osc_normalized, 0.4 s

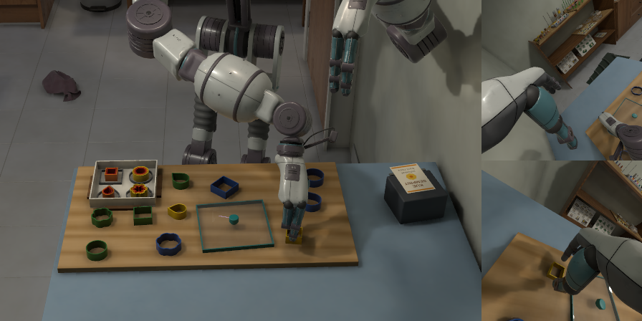R 710 356 841, 0 0 -100, 99 15 0, 31, tips 21 22 153, 21 93 155, 9 54 93. L 714 441 1280, 0 0 -100, -100 0 0, 119, tips 21 13 152, 30 -130 154, 6 -130 154. Base. Camera 2160 613 2077, -79 -21 -58, -27 96 1

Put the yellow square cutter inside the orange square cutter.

[-0.001, 0.000, -0.076, -0.001, -0.009, 0.002, 0.47, 0.000, 0.000, 0.000, 0.000, 0.000, 0.000, 0.000, 0.000, 0.000, 0.000, 0.000, 0.000, 0.000, 0.000, 0.000, -1.00, 0.000, 0.000, 0.000, 0.000, 0.000, 0.000, 0.000, 0.000, 0.000, 0.000, 0.000, 0.000]
